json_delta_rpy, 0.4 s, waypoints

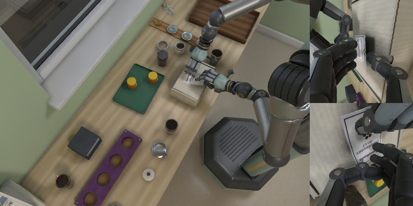R 486 155 105, -15 48 -87, -25 83 50, 0, tips 0 21 107, 23 29 146, 0 24 146, -23 24 147. L 409 150 119, 86 19 -47, -46 -9 -88, 16, tips 0 18 145, 23 -16 146, 0 -16 147, -23 -16 147. Base. Camera 57 777 1288, 32 -27 -91, -65 -76 0

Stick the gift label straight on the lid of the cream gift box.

{"right": {"position": {"x": -9.6, "y": 8.8, "z": 0.0}, "rotation": {"roll": 0.0, "pitch": 0.1, "yaw": 0.0}, "thumb": {"thumb_x": 0.0, "thumb_y": -0.5, "thumb_z": -1.8}, "index": {"index_x": 0.0, "index_y": -0.8, "index_z": -0.1}, "middle": {"middle_x": 0.0, "middle_y": 0.6, "middle_z": 0.1}, "ring": {"ring_x": 0.0, "ring_y": -0.2, "ring_z": 0.0}}, "left": {"position": {"x": -4.6, "y": 11.3, "z": 0.3}, "rotation": {"roll": -0.1, "pitch": 0.1, "yaw": -6.5}, "grip": 0.12, "thumb": {"thumb_x": 0.0, "thumb_y": -0.3, "thumb_z": 0.2}, "index": {"index_x": 0.0, "index_y": -0.2, "index_z": 0.0}, "middle": {"middle_x": 0.0, "middle_y": -0.4, "middle_z": 0.2}, "ring": {"ring_x": 0.0, "ring_y": 0.0, "ring_z": 0.3}}, "base": {"forward": 0.0, "left": -0.1, "turn_left": 0.0}}
